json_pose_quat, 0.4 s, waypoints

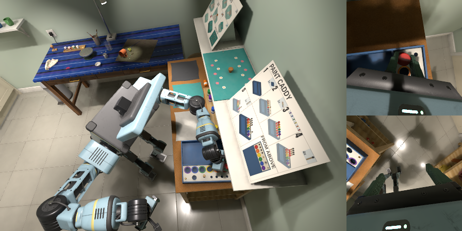R 469 -334 233, 0 0 -100, 0 -100 0, 110. L 703 73 85, 48 12 -87, 19 -98 -3, 30. Base. Camera 672 -261 1127, -35 41 -84, 87 48 -12
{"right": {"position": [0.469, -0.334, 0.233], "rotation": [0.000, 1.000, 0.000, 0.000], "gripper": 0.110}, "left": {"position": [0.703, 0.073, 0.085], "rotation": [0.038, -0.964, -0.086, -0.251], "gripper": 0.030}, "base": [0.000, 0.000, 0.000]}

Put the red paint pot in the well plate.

{"left": {"position": [0.703, 0.074, 0.076], "gripper": 0.024}}
